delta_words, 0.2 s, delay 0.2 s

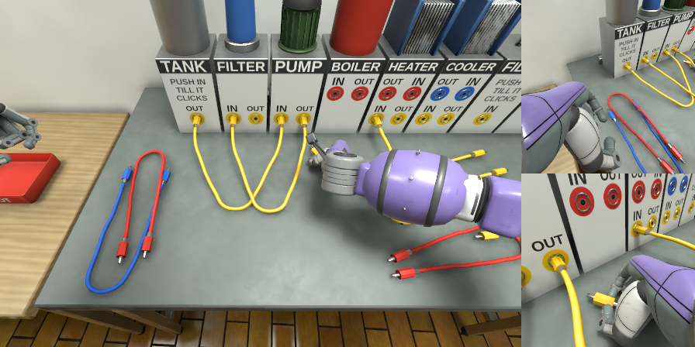R 152 502 451, -38 78 49, 79 0 61, 3, tips 18 34 106, 18 60 108, 6 44 67, -10 42 59. L -398 309 277, 42 87 -26, -17 -20 -96, 15, tips 17 -26 106, 17 -68 108, 6 -43 74, -10 -40 66. Base. Head 0 52. Camera 502, 0 79 62, 100 0 0

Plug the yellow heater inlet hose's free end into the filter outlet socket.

R up 18 tipaway 0 close 3t503525482i506473480m500500497r500501497 L right 0 open 1i499499500m500500500r500500500 B500500500 E501500
